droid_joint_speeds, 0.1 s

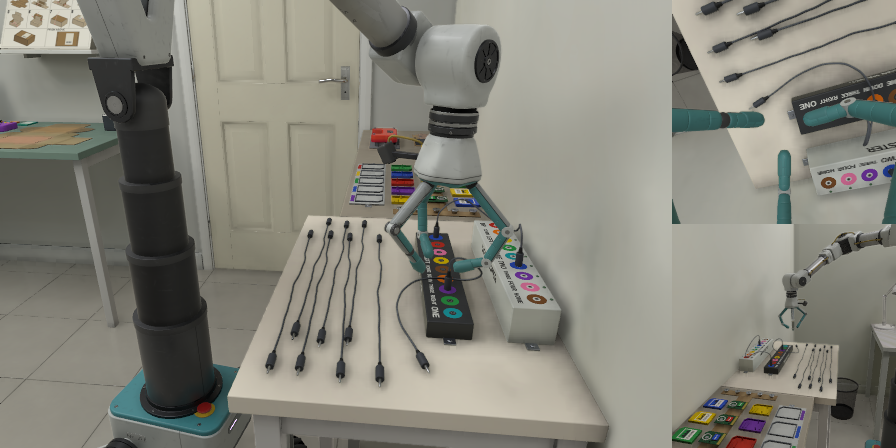R joints 91 34 -123 91 90 -60 5, 594 -216 105, -3 -4 -100, 62 79 -5, 47, tips 0 -30 167, 26 15 167, -26 15 167. Torso joints 514. Base. Camera 611 -817 426, -24 90 -38, 97 25 0

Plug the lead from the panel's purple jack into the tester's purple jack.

[-0.07, -0.04, -0.07, -0.10, -0.09, -0.08, -0.67, 0.73, 0.000, 0.000, 0.000, 0.000, 0.000, 0.000, 0.000, 0.000, 0.000, 0.000, 0.000, 0.000, 0.00]
